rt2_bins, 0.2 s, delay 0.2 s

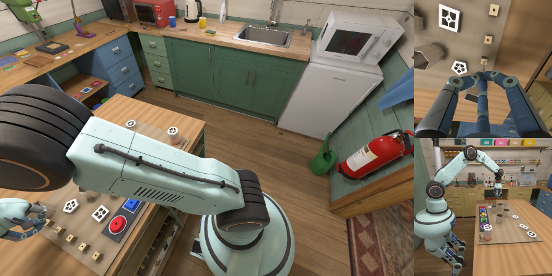R 520 261 120, 0 0 -100, 35 94 0, 0, tips 0 -7 146, 8 5 147, -7 4 146. Base. Camera 2 141 669, 24 -57 -78, -92 -39 0

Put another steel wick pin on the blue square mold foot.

0 109 109 148 128 128 128 255 128 128 128 128 128 128 128 128 128 128 128 128
